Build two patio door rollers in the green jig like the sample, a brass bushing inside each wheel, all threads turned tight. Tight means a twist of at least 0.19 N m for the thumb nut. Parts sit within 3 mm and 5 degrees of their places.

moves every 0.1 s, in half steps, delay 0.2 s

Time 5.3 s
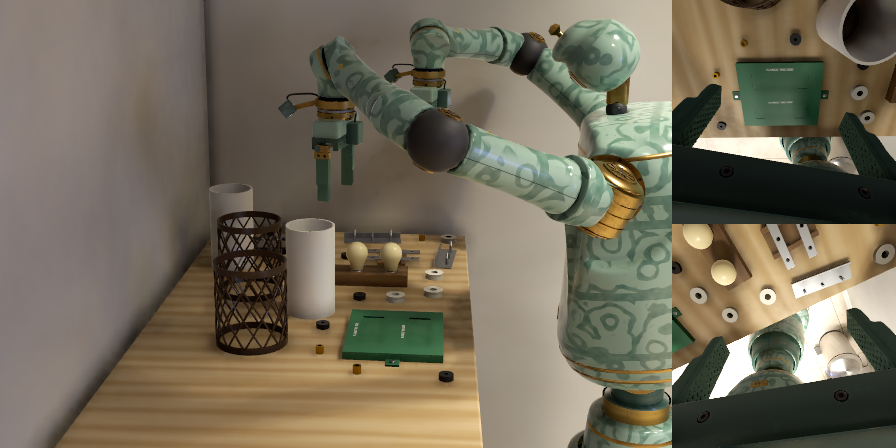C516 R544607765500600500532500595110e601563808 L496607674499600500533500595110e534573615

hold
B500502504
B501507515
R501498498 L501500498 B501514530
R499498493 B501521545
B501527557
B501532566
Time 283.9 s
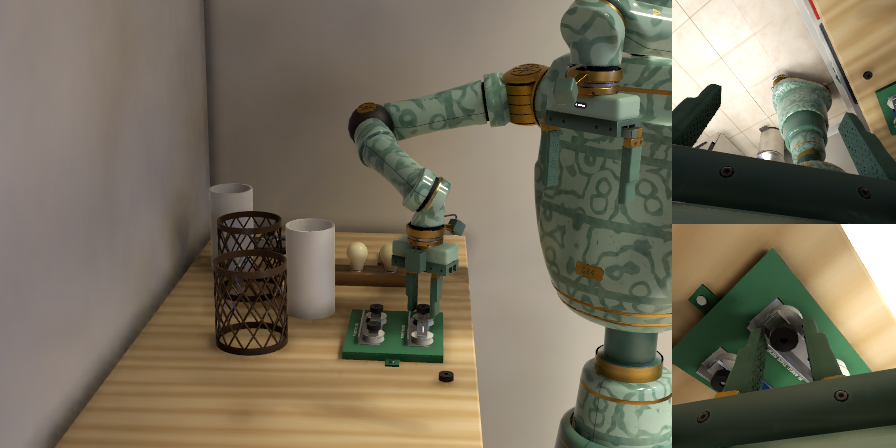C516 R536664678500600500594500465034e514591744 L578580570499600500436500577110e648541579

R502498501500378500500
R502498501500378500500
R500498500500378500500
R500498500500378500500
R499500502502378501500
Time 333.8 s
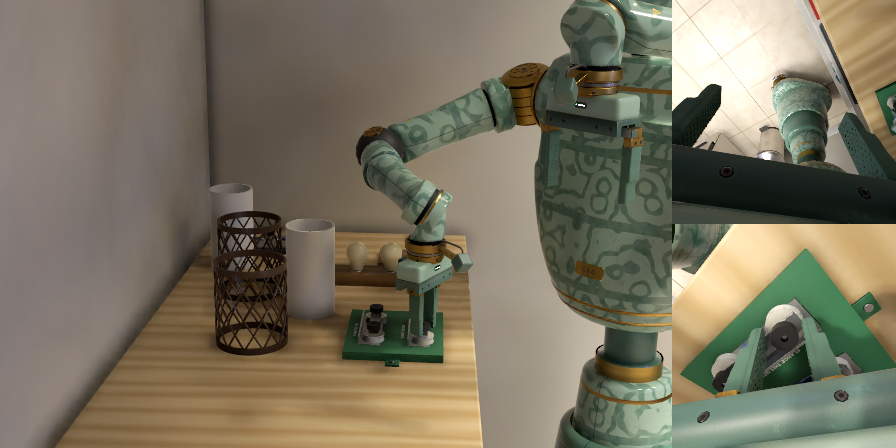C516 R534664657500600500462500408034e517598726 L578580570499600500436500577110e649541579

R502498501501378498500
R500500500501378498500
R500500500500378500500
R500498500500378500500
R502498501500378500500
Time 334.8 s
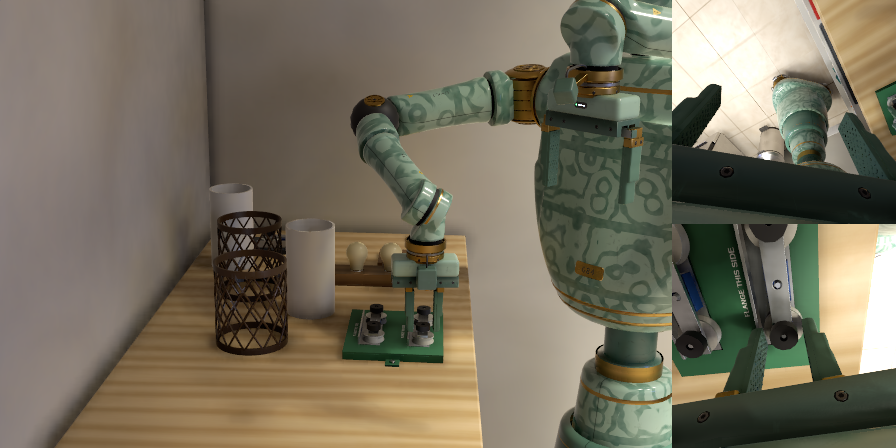C516 R534663657500600500597500524034e515583721 L578580570499600500436500577110e649541579

R500500500501378498500
R500500500500378500500
R500498500500378500500
R502498501501378498500
R500498500501378498500
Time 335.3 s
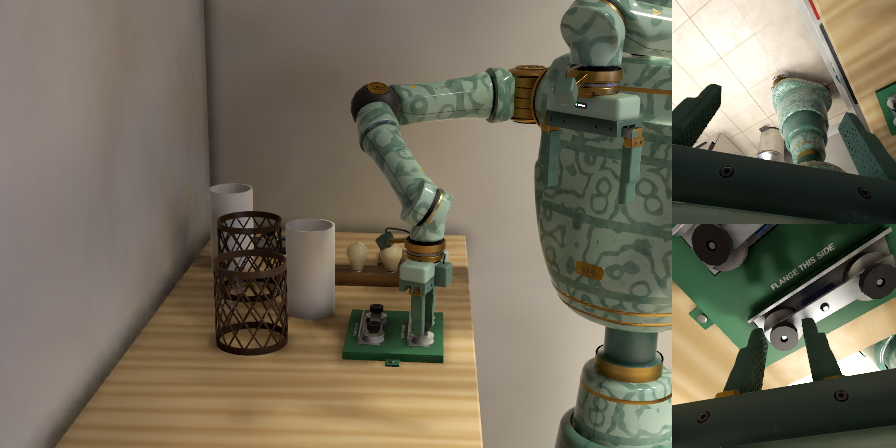C516 R534664657500600500512500599034e515576718 L578580570499600500436500577110e649541579

R500498500500378500500
R500500500500378500500
R502500501500376500500
R502500501500386500500
R500498500500426500500
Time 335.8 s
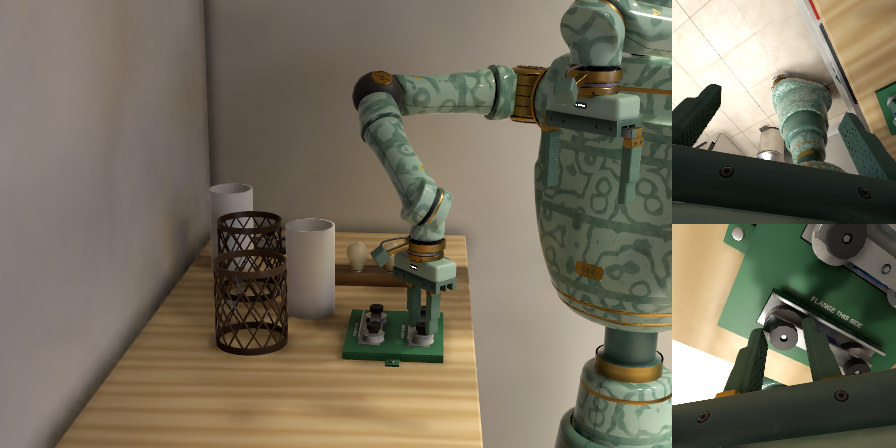C516 R534664657500600500417500556034e516571716 L578580570499600500436500577110e649541579

hold
R500498500500496500500
hold
R502498501500508500484
R501500503500550500500
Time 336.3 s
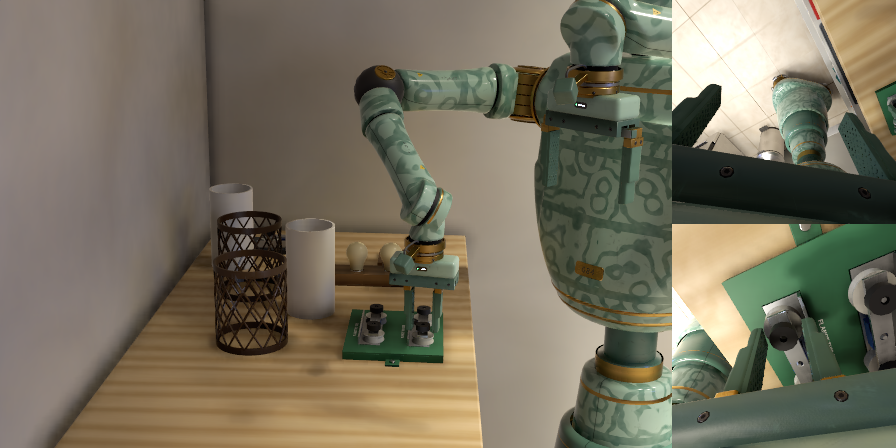C516 R534663657500600500404500527034e516570715 L578580570499600500436500577110e649541579

R501500503500594500500
R501502503500618500500
R501502503500622500500
R502502501500622500500
R502502501500622500500
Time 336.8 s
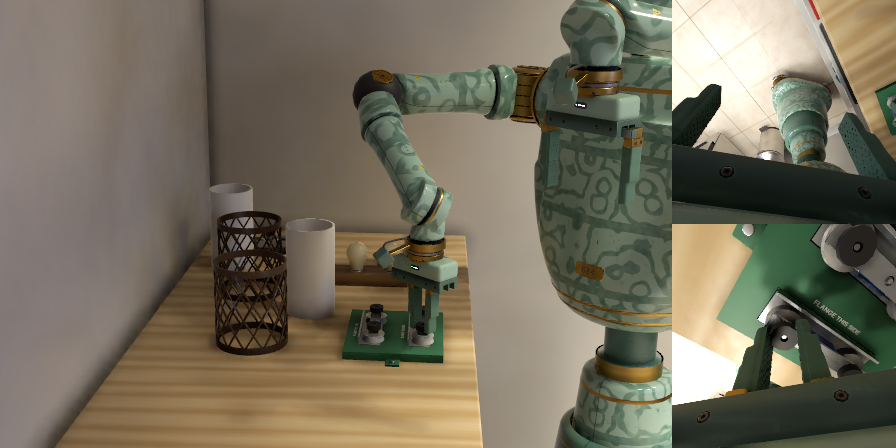C516 R534663657500600500459500591023e516573717 L578580570499600500436500577110e649541579

R502502501500624500500
R502502501500624500500
R502502501500622500500
R502502501500622500500
R502502501497622501500
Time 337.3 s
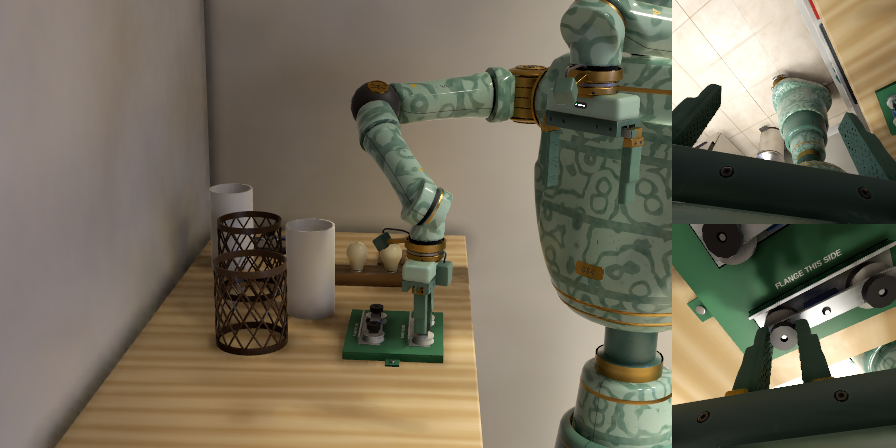C516 R534663657500600501554499584023e515579719 L578580570499600500436500577110e649541579

R500502500499622502500
R500502500500622500500
R500502500500622500500
R500502500499622502500
R500502500499622502500
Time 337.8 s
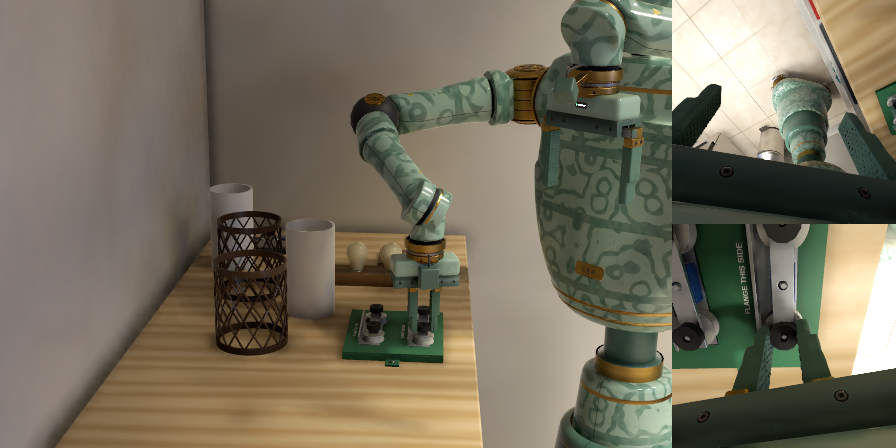C516 R534663657500600500599500490023e515585722 L578580570499600500436500577110e649541579

R502504501500624500500
R502504501500624500500
R502504501500622500500
R501504503500622500500
R501504503500622500500
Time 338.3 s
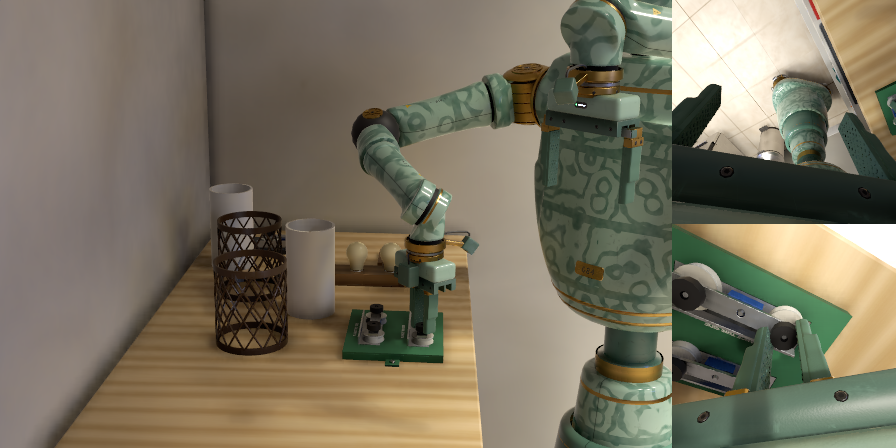C516 R534663657500600500526500403023e516593725 L578580570499600500436500577110e649541579

R501504503500622500500
R502504501500622500500
R501504503500624500500
R501504503500622500500
R501504503500622500500
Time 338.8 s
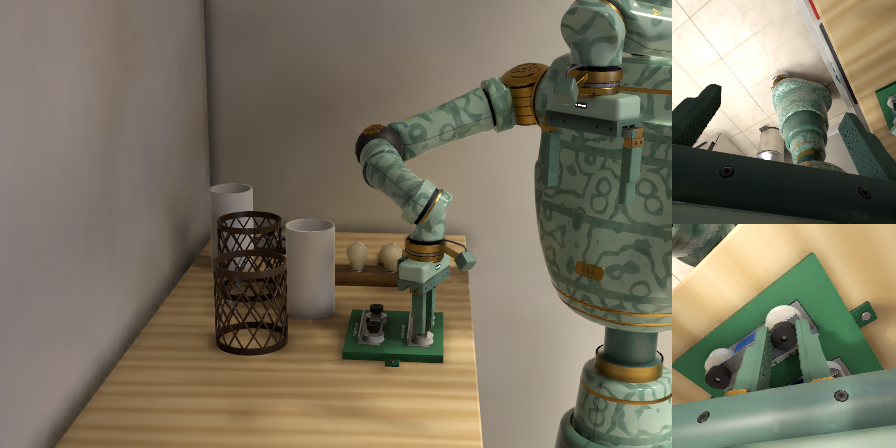C516 R534663657500600500425500433023e518601727 L578580569499600500436500577110e649541579

R501504503500622500500
R503504503500614500500
R503504503501572498500
R503504503501522498511
R501502503502456501500
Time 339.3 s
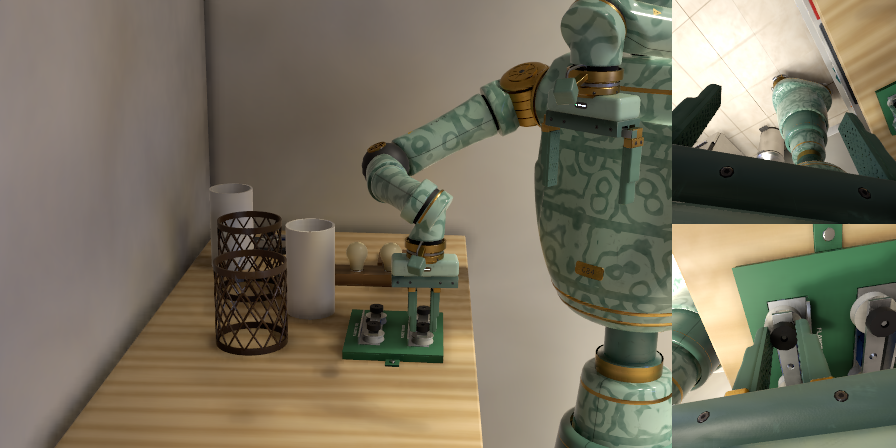C516 R534664657500600500401500513028e521609728 L578580569499600500436500577110e649541579

R500498500500406500500
R500496500500382500500
R500496500501378498500
R502498501501378498500
R500498500500378500500
